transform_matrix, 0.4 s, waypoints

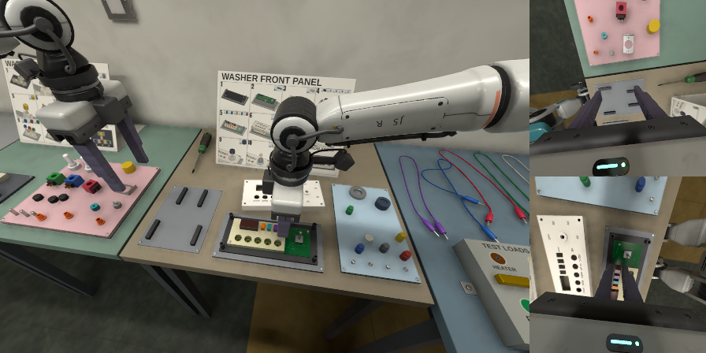R 405 -28 42, 0 0 -100, -99 10 0, 20. L 462 305 148, 0 0 -100, 99 -10 0, 77. Base. Camera 151 3 451, 71 3 -70, 4 -100 0
right matrix: -0.103 -0.995 -0.002 0.405 -0.995 0.103 -0.001 -0.028 0.001 0.001 -1.000 0.042; gripper: 0.020
left matrix: 0.100 0.995 -0.002 0.462 0.995 -0.100 -0.001 0.305 -0.001 -0.002 -1.000 0.148; gripper: 0.077
base: 0.000 0.000 0.000

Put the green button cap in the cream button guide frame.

right matrix: -0.103 -0.995 -0.001 0.415 -0.995 0.103 0.000 -0.055 0.000 0.001 -1.000 0.075
left matrix: 0.100 0.995 -0.003 0.462 0.995 -0.100 -0.002 0.305 -0.002 -0.003 -1.000 0.148
